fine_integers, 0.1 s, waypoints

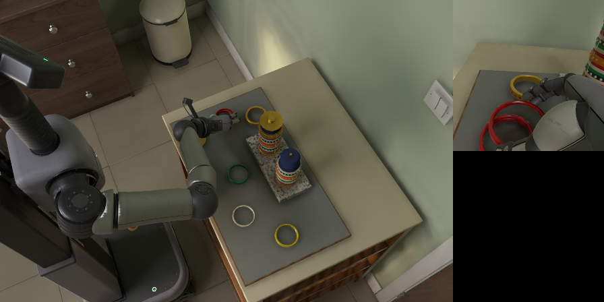R 526 129 857, 34 58 -74, 90 -43 7, 62, tips 13 2 105, 20 75 106, 5 78 106, -8 34 51. Base. Camera 272 -633 2117, 15 45 -88, 92 -39 -5
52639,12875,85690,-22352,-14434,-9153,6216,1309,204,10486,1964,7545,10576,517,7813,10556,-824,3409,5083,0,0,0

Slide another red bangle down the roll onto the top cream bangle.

52178,8154,89917,-22344,-14398,-9179,4754,1268,555,10529,1963,7574,10557,518,7439,10549,-824,3508,4983,2,-12,1
